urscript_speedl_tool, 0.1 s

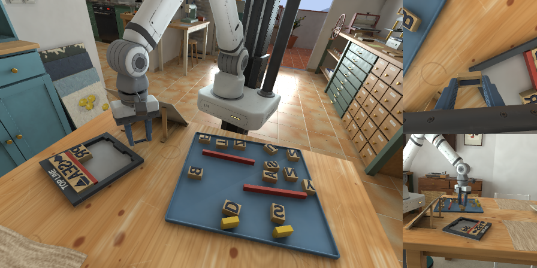R -151 352 437, 0 100 -1, -85 0 -52, 41. Base. Camera 460, 5 59 80, 100 -8 0

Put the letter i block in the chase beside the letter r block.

speedl(in_tool([-0.153, 0.236, 0.018, -0.05, -0.02, -0.61]), a=5)
rq_move(179)
set_base([0.000, 0.000, 0.00])
